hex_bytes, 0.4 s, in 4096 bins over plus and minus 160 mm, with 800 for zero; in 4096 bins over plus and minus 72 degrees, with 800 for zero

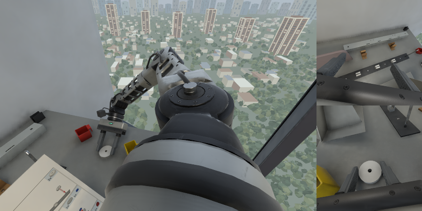R -214 483 323, -21 58 -79, -97 0 26, 53. L -482 126 -215, -51 70 51, 71 0 71, 110. Base. Head -75 38. Camera 1252, 0 62 79, 100 0 0

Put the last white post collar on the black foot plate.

8C77FF77680080080092E800800800800800800000800800800800800
